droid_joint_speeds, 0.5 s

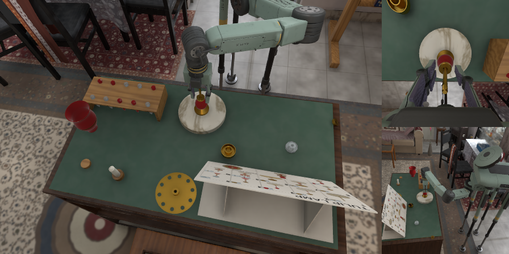R joints -50 108 77 103 69 98 115, 697 -34 142, 0 0 -100, 17 -98 0, 43. Torso joints 608. Base. Camera 1199 203 920, -41 -25 -88, -37 93 -9

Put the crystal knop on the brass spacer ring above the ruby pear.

[0.02, 0.19, -0.20, -0.28, -0.19, 0.25, 0.06, 0.50, 0.000, 0.000, 0.000, 0.000]
